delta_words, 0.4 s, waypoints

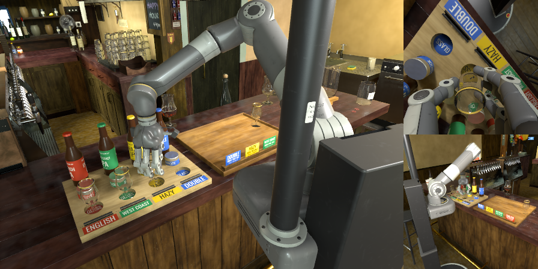R -191 528 787, 0 100 0, -22 0 -98, 50, tips 0 -38 176, 30 14 178, 0 35 178, -30 19 178. Base. Camera 622, -2 46 89, 100 4 0

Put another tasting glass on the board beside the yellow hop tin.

R down 8 close 14t500509498i500494498m500495499r500494498 B500500500
